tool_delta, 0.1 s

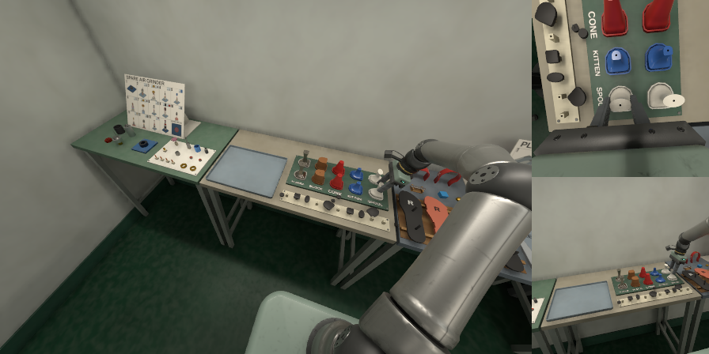R 491 638 514, -26 96 9, 34 0 94, 34. Base. Camera 706, 0 75 66, 100 0 0

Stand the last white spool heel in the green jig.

R498500506500500500466 B500500500
